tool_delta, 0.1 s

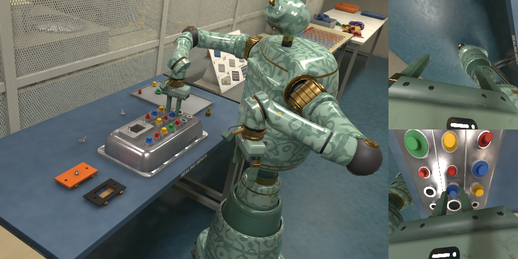R 16 719 1440, 0 100 0, -93 0 37, 28. L 239 628 928, 0 100 0, -22 0 98, 110. Base. Camera 839, 7 48 87, 99 -15 0

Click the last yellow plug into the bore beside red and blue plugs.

R489508476500500500504 L500500500 B500500500
